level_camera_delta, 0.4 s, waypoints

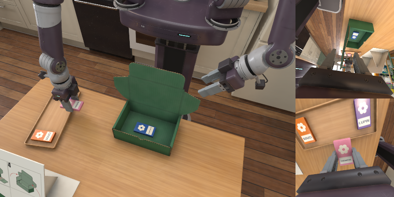R -303 663 504, -1 100 1, 20 0 98, 45. L 193 481 443, -61 76 21, -34 -1 -94, 54. Base. Camera 741, 1 78 63, 100 -1 0

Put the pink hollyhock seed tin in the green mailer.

R648465454500513499490 L500500500 B500500500
